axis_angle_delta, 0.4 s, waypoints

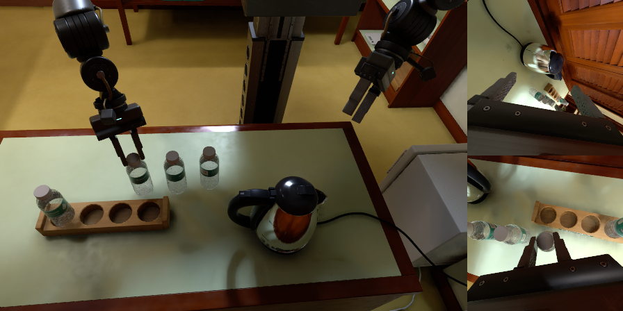R 537 -494 960, 45 20 -87, 41 -91 0, 31. L 557 11 1107, 51 -47 -72, 43 -58 69, 110. Camera 998 -328 1568, -59 11 -80, 10 99 5

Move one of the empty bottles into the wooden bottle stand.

right position: 2.1 -3.0 5.7; rotation: 0.26 0.96 0.14 0.1; gripper: 0.0
left position: 0.0 0.0 0.0
